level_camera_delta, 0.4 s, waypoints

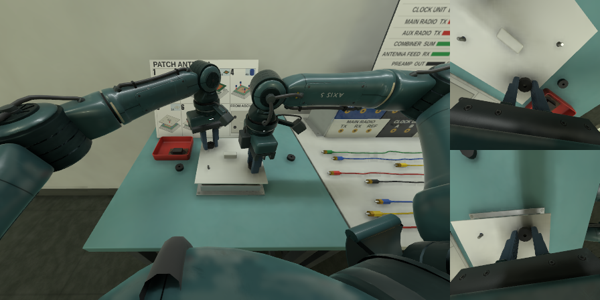R 80 316 289, 0 100 0, 15 0 -99, 27. L -48 317 381, 0 100 0, -90 0 -43, 25. Base. Head -16 42. Camera 1194, 0 67 74, 100 0 0

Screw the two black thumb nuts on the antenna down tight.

R500500500500418500510 L500500500500419500513 B500500500 E501500
